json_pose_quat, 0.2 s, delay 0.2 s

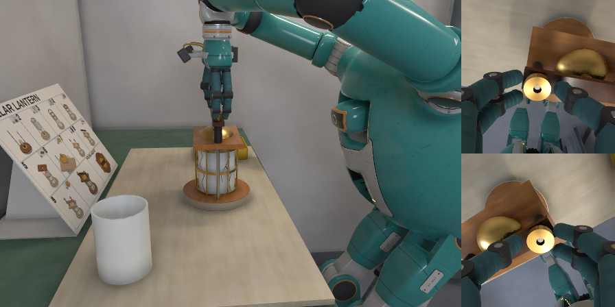R 483 -67 249, -1 -1 -100, -49 -87 1, 31, tips 0 -25 145, 12 24 147, -12 23 146. L 487 66 249, -1 0 -100, 11 -99 0, 31, tips 0 25 146, 12 -23 146, -12 -23 146. Base. Camera 549 830 403, -11 -94 -31, -99 11 1
{"right": {"position": [0.483, -0.067, 0.249], "rotation": [0.004, 0.968, -0.252, -0.003], "gripper": 0.031, "thumb": [0.000, -0.025, 0.145], "index": [0.012, 0.024, 0.147], "middle": [-0.012, 0.023, 0.146]}, "left": {"position": [0.487, 0.066, 0.249], "rotation": [0.001, 0.998, 0.056, -0.003], "gripper": 0.031, "thumb": [0.000, 0.025, 0.146], "index": [0.012, -0.023, 0.146], "middle": [-0.012, -0.023, 0.146]}, "base": [0.000, 0.000, 0.000]}

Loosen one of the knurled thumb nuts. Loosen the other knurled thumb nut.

{"right": {"position": [0.484, -0.068, 0.249], "rotation": [0.003, 0.743, -0.669, -0.001], "index": [0.012, 0.023, 0.146]}, "left": {"position": [0.486, 0.066, 0.249], "rotation": [0.000, 0.911, -0.411, 0.000]}}
